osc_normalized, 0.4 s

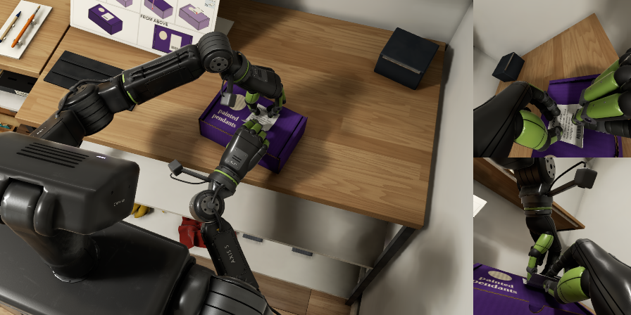R 493 -100 100, 89 -5 -46, 43 -26 86, 0, tips 14 39 124, 17 53 125, 6 45 63, -10 43 56, -22 42 51. L 551 -103 86, 0 -1 -100, -44 90 -1, 15, tips 15 -32 124, 24 -62 125, 6 -62 125, -10 -41 66, -21 -39 60. Base. Camera -109 -288 1068, 46 18 -87, 37 -93 1

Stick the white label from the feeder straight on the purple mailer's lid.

[-0.001, -0.003, 0.014, 0.000, 0.000, 0.000, 0.91, 0.001, -0.056, 0.005, -0.007, 0.045, 0.001, 0.000, -0.013, 0.036, 0.002, -0.013, 0.029, -0.001, -0.007, 0.024, 0.000, 0.000, 0.000, 0.000, 0.000, 0.000, 0.62, 0.005, 0.006, 0.001, 0.000, 0.000, 0.000, 0.000, 0.000, 0.000, 0.000, 0.000, 0.000, 0.000, 0.000, 0.000, 0.000, 0.000, 0.000]
